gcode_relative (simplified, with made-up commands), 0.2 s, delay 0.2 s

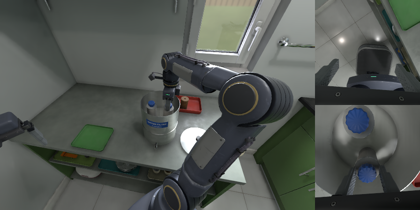R 337 -416 233, 0 0 -100, 55 -84 0, 44. L 429 121 312, 0 0 -100, 0 -100 0, 110. Base. Head -43 42. Camera 33 -57 653, 55 -50 -67, -68 -74 0

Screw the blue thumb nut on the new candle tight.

T1 G91 G1 X-1.1 Y0.0 Z0.9 A0.1 B0.0 C23.8 S43.9
